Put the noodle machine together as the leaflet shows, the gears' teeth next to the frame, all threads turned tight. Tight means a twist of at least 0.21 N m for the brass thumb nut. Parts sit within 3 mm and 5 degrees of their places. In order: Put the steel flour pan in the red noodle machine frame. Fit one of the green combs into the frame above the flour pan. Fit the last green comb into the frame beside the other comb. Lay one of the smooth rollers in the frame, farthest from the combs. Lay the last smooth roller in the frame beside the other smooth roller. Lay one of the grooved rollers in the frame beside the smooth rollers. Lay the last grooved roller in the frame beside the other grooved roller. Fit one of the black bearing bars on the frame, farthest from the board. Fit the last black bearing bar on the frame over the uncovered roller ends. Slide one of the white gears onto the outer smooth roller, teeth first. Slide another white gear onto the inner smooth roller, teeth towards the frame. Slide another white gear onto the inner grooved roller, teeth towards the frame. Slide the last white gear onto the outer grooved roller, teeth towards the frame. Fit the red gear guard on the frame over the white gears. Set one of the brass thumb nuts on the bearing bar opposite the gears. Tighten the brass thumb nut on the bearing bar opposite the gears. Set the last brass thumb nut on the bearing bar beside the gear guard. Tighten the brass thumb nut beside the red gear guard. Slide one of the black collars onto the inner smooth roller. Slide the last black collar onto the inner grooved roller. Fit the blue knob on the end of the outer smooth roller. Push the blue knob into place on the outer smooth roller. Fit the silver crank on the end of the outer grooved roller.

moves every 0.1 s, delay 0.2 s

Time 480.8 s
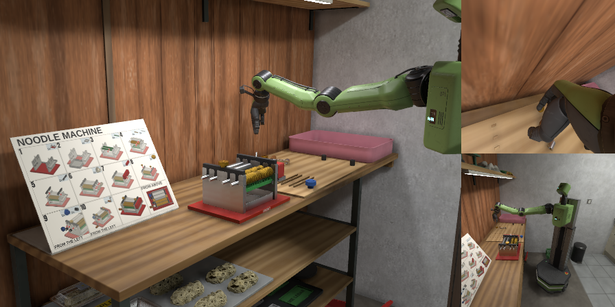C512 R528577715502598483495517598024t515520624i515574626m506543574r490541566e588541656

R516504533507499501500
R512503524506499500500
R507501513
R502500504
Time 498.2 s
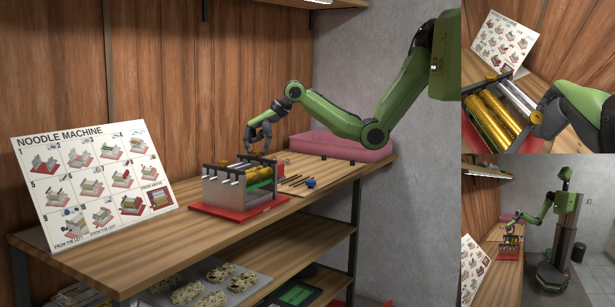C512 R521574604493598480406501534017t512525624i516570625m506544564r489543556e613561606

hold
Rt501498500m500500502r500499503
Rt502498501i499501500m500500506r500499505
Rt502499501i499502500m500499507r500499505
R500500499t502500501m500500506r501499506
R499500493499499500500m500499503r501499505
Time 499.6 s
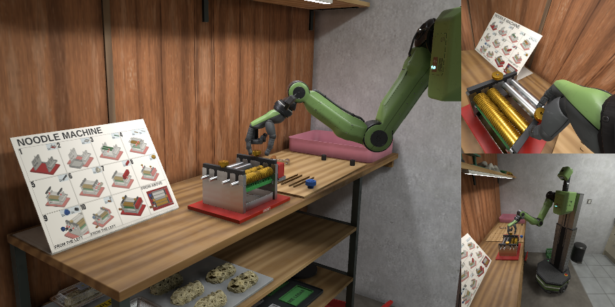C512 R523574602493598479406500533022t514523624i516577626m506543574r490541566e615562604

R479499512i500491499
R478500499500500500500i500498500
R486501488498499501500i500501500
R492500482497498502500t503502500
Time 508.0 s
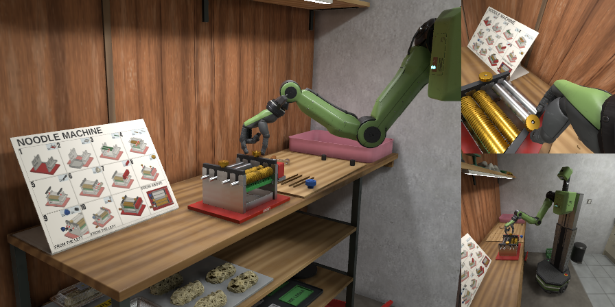C512 R518575606494598481406501535024t509517624i515570625m506543574r490541566e611559607

R521501490t505509499
R520500504501500500500t501501500
R512499515503502500500t498498500
R508500520503503499500i499497500
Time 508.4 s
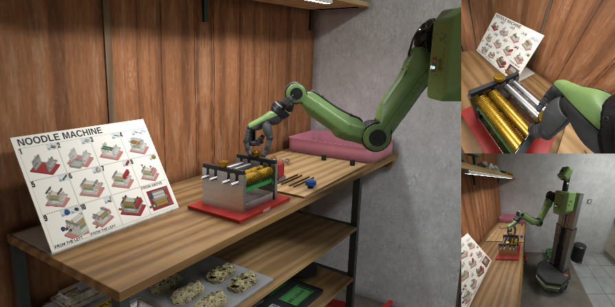C512 R522575599493597477405501533017t517525624i515571625m506543574r490541566e614562603

R505500520503503498500i499492499
R492500517503502498500i500490499
R479499510
R480500497499499500500i500499500
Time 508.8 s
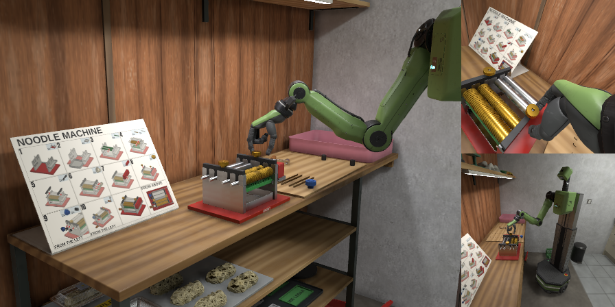C512 R524575607494598482407501536020t515523624i515572625m506543574r490541566e616563607

R489501488498499501500i500501500
R496500490i500502500
Rt507506500
R497501498t508508500
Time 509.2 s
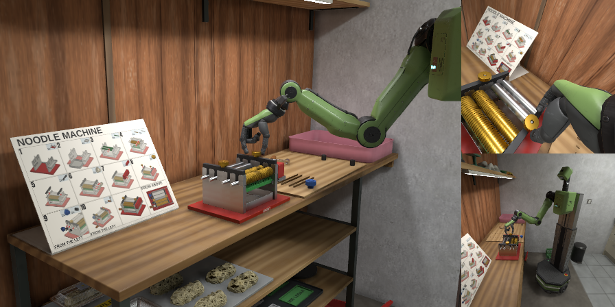C512 R518575606494598481406501535024t509517624i515570625m506543574r490541566e611559607

R497501499500500500500t508509500
R498501499t509511499
R496501495499500501500t508513499
R492501488498499501500t507514498
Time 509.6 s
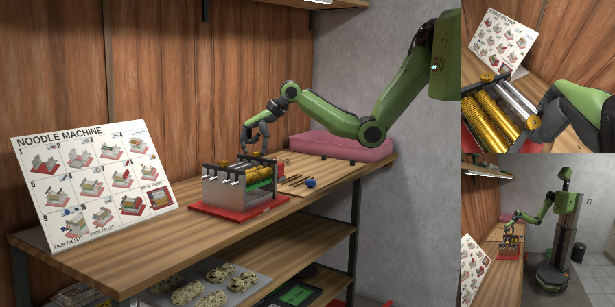C512 R518575605494598480406501534026t513516625i515571625m506543574r490541566e610559606

R499500484498498501500t505515498
R515499486498498501500t502514498
R523500494t498503500
R518500507501501500500t495495501
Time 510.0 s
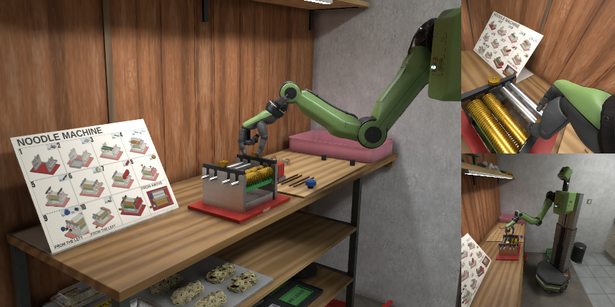C512 R517575601494597478405501533016t520526624i515571625m506543574r490541566e610559604

R510500517503503499500t495492501
R508501521503503498500i499495500
R502501520503503498500i499491499
R487500516i500490499
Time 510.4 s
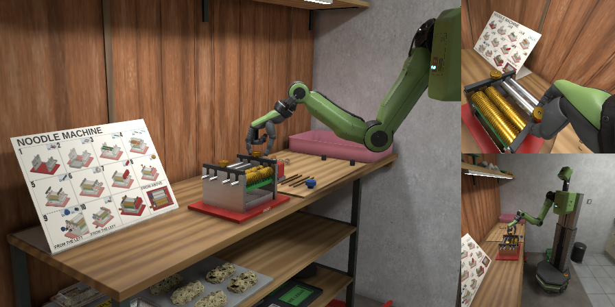C512 R524575603493598480406500534021t516525624i516578626m506543574r490541566e615562605

R477499506i500496499
R482500492499499501500i500500501
R490501484498498501500i500502500
R492500481497498501500t505504500i500501500
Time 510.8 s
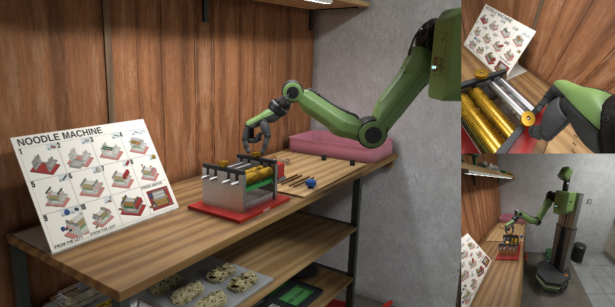C512 R519575608494598482407501536021t513521624i515569625m506543574r490541566e612560608

R499501481497498501500t508508500
R513501483498498502500t508510500
R522501494499500501500t503506499
R518499508501502500500t499500500
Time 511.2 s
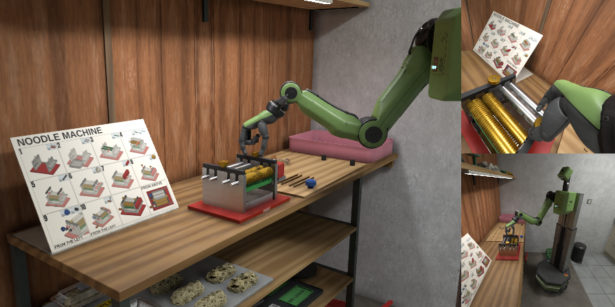C512 R518575601494597478406501533022t514519625i515571625m506543574r490541566e610559604

R511499517503502499500
R509500520504502498500
R501500520503503498500t499499500i499491499
R486500516502502499500i499489499
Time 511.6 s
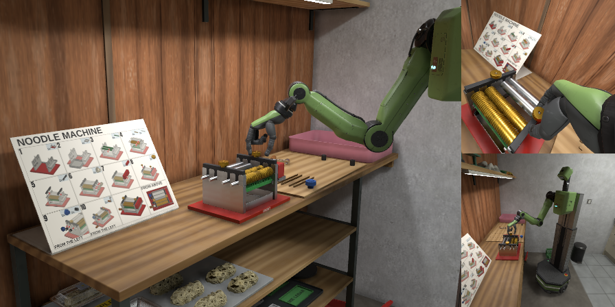C512 R524575603493598480406500534022t516524624i515579626m506543574r490541566e616563605

R478499506i500495499
R482500493499499500500i501500500
R489501484497498501500i500502500
R492500480497498502500t505504500
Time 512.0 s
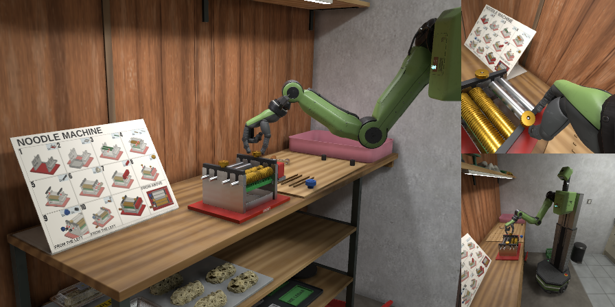C512 R520575608494598482407501536018t515523624i515569625m506543574r490541566e612560608

R499501481497498502500t508508500
R513501484498498501500t508510499
R522501494499500500500t503506499
R518499508501502500500t499500500
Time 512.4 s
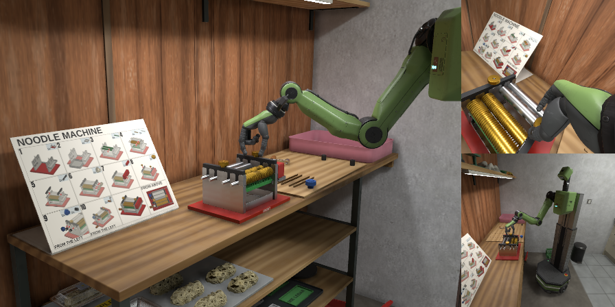C512 R517575601493597478406501533022t514520625i515571625m506543574r490541566e610560604

R511499517503502499500
R509501520503502498500
R502500519503503498500i500491499
R486500516502502499500i500490499
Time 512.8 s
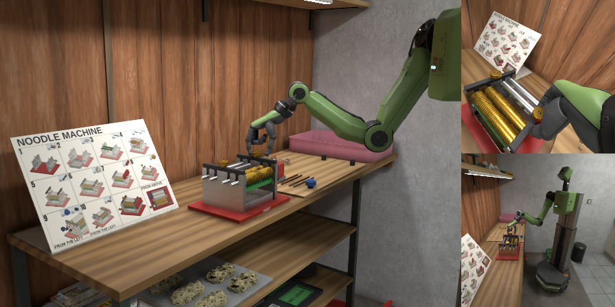C512 R524575603493598480406500534022t516524624i515578626m506543574r490541566e615563605

R477499506i500495500
R482500493499499501500i500500501
R490500484497498501500i500501500
R492500480497498501500i500501500
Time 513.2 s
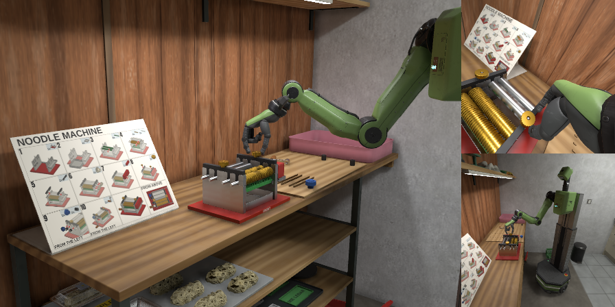C512 R519575608494598482407501536021t513521624i515569625m506543574r490541566e612560608

R499501480497498502500t508507500
R513501484498498502500t508510500
R522501494499500500500t503506500
R518499508501501499500t499501500
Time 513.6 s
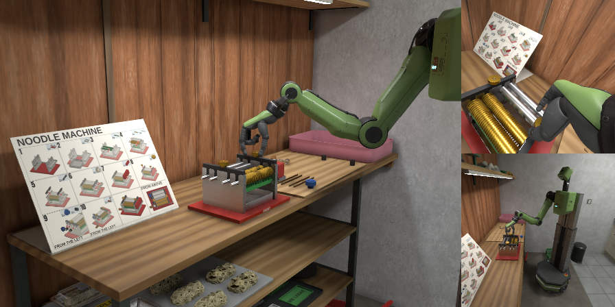C512 R518575600493597478405500532020t515522625i515571626m506543574r490541566e610560604

R511499517503502499500t498498500
R509501521503503499500
R502501520503503499500i499491499
R486500516502502499500i500490498
